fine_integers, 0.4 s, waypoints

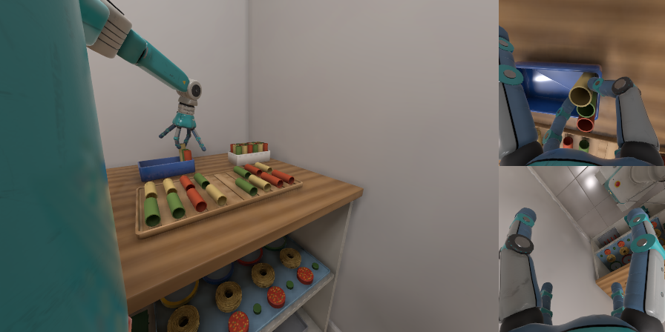R 451 -178 347, 0 0 -100, 0 100 0, 126, tips 0 -73 123, 72 0 123, 0 72 123, -72 0 123. L 352 758 100, -17 19 -97, 76 65 0, 24, tips 0 19 123, 93 0 111, 0 -19 123, -94 0 111. Base. Head 50 17. Camera 138 72 218, 61 74 -30, 77 -64 0
45067,-17792,34684,11,-31404,-2,12610,0,-7260,12320,7240,0,12327,0,7241,12327,-7239,0,12327,35209,75833,10000,-12101,-26399,-1511,2436,0,1881,12281,9343,0,11101,0,-1895,12305,-9359,0,11092,0,0,0,8805,3004

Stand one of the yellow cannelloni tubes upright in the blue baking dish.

45049,-17799,34692,6,-31409,-1,12610,0,-7253,12323,7235,0,12329,0,7235,12329,-7235,0,12329,35642,75826,7821,-12114,-26418,-1529,2288,0,1852,12292,9356,0,11089,0,-1843,12273,-9351,0,11099,-7,0,1,8782,2993
